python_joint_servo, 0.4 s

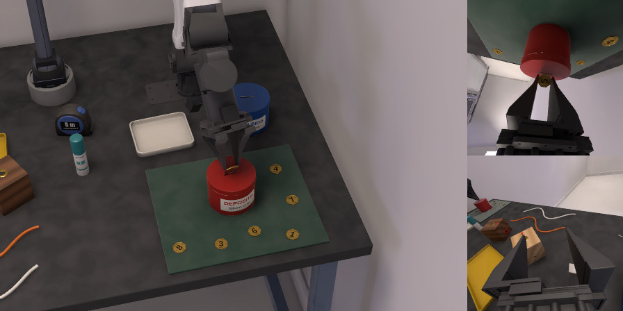R joints -61 15 137 65 16 54, 301 -379 119, 77 60 -22, 61 -79 -3, 75. L joints 1 -11 125 28 97 8, 393 311 96, 61 11 -79, -16 99 1, 23. Camera 1356 94 1136, -68 16 -72, 23 97 0
right.servo_j([-1.070, 0.264, 2.388, 1.132, 0.275, 0.939])
right.gripper.move(0.075)
left.servo_j([0.011, -0.183, 2.186, 0.484, 1.690, 0.131])
left.gripper.move(0.023)

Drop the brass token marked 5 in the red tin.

left.servo_j([0.012, -0.167, 2.179, 0.487, 1.690, 0.133])
left.gripper.move(0.022)
